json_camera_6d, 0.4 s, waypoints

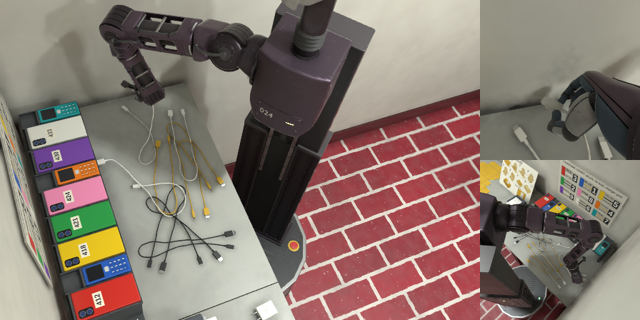R -331 -221 1740, -51 35 79, 29 -79 54, 6, tips 15 25 90, 15 50 92, 6 38 53, -8 36 47, -18 35 43. Base. Camera 1450, 12 -52 -84
{"arm": {"position": [-0.331, -0.221, 1.740], "rotation": [-0.811, -0.498, -0.306, 0.285, -0.794, 0.536], "gripper": 0.006, "thumb": [0.015, 0.025, 0.090], "index": [0.015, 0.050, 0.092], "middle": [0.006, 0.038, 0.053], "ring": [-0.008, 0.036, 0.047], "little": [-0.018, 0.035, 0.043]}, "base": [0.000, 0.000, 0.000]}

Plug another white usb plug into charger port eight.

{"arm": {"position": [-0.332, -0.219, 1.739], "rotation": [-0.811, -0.499, -0.305, 0.287, -0.794, 0.536], "gripper": 0.000, "thumb": [0.015, 0.030, 0.089], "index": [0.016, 0.045, 0.089], "middle": [0.006, 0.038, 0.053], "ring": [-0.009, 0.035, 0.048], "little": [-0.018, 0.035, 0.043]}, "base": [-0.001, 0.000, 0.007]}
